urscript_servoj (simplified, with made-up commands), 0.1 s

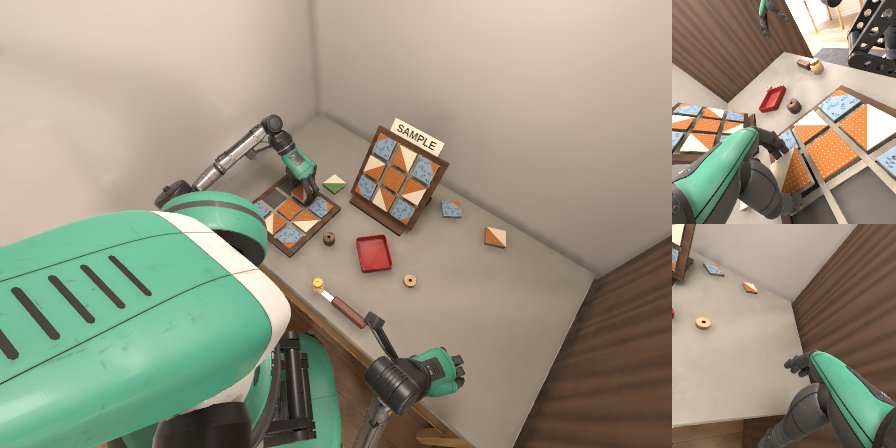R joints 27 9 -33 134 5 -113 27, 401 -48 158, 0 -1 -100, 98 19 0, 96, tips 15 -12 123, 21 106 124, 4 106 125, -13 107 122, -28 104 102. L joints -38 38 62 98 98 -95 -84, 211 537 49, 6 -7 -100, -62 78 -9, 55, tips 15 -12 125, 24 -82 126, 7 -82 125, -10 -43 56, -22 -42 51. Torso joints 267. Base. Camera 214 -130 890, 8 53 -85, 99 -16 -1
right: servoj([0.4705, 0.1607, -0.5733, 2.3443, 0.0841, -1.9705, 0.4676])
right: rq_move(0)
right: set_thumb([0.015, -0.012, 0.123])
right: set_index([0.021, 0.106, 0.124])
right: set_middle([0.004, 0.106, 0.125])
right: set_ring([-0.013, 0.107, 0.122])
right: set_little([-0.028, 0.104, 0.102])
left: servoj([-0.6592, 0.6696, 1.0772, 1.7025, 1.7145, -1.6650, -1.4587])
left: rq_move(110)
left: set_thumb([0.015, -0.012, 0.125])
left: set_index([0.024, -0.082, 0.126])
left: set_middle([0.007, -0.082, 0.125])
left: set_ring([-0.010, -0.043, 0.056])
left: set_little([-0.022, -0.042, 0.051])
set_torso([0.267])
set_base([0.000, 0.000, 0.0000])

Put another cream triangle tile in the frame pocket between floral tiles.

left: servoj([-0.6532, 0.6615, 1.0678, 1.7024, 1.7080, -1.6521, -1.4718])
left: rq_move(150)
left: set_thumb([0.015, -0.023, 0.124])
left: set_index([0.023, -0.076, 0.125])
left: set_middle([0.006, -0.076, 0.125])
left: set_ring([-0.010, -0.043, 0.057])
left: set_little([-0.021, -0.041, 0.052])
set_base([0.000, 0.000, 0.0001])
